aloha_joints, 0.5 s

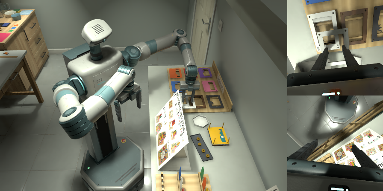R joints 112 22 -83 132 -64 88 -70, 359 -44 336, 0 0 -100, 0 100 0, 128. L joints 65 88 -80 128 80 -79 -4, 386 475 91, 0 0 -100, 71 71 0, 51. Torso joints 740. Base. Camera 1036 -586 1227, -54 52 -67, 71 71 -3
[1.139, 1.534, -1.395, 2.240, 1.399, -1.383, -0.064, 0.40, 1.961, 0.390, -1.441, 2.302, -1.118, 1.533, -1.214, 1.00, 0.740, 0.000, 0.000, 0.000]

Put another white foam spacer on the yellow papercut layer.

[1.229, 1.225, -1.359, 1.937, 1.421, -1.505, -0.081, 0.42, 1.963, 0.389, -1.439, 2.304, -1.116, 1.532, -1.212, 1.00, 0.740, 0.000, 0.000, 0.000]
